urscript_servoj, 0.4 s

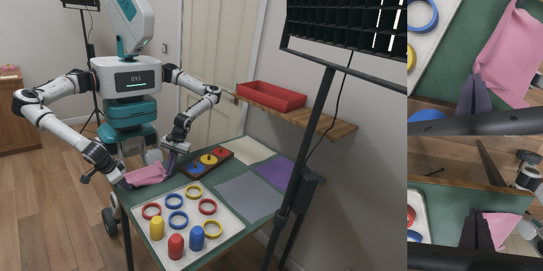R joints 93 45 -117 83 -55 61 111, 476 -194 31, -15 42 -90, -99 -7 13, 2. L joints 79 23 -93 90 85 -68 14, 473 8 32, 2 -26 -96, -80 -58 14, 3. Torso joints 335. Base. Camera 1251 -425 723, -69 55 -48, 59 80 8
servoj([1.6292, 0.7887, -2.0444, 1.4512, -0.9613, 1.0655, 1.9294]) # right
rq_move(251) # right
servoj([1.3832, 0.4020, -1.6305, 1.5726, 1.4812, -1.1839, 0.2430]) # left
rq_move(250) # left
set_torso([0.335])
set_base([0.000, 0.000, 0.0000])

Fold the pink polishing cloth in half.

servoj([1.5719, 0.6693, -2.0008, 1.2117, -0.9133, 1.1366, 1.8347]) # right
rq_move(253) # right
servoj([1.3674, 0.3235, -1.5997, 1.3453, 1.5315, -1.2024, 0.0708]) # left
rq_move(245) # left
set_base([0.000, 0.000, -0.0002])
